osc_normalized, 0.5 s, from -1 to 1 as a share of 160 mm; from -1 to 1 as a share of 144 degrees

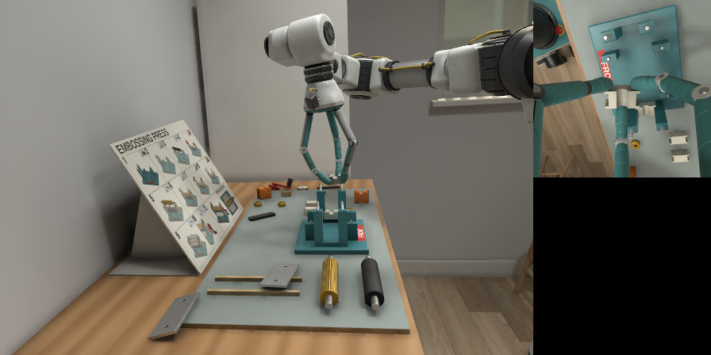R 405 -213 152, -12 3 -99, 60 -79 -10, 25, tips 0 -18 199, 16 8 199, -18 10 199. Base. Camera 556 721 379, -1 -97 -23, -100 2 -6

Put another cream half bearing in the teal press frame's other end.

[0.086, 0.223, -0.073, 0.004, 0.001, 0.053, 0.88, 0.000, 0.000, 0.000, 0.000, 0.000, 0.000, 0.000, 0.000, 0.000, 0.000, 0.000, 0.000]
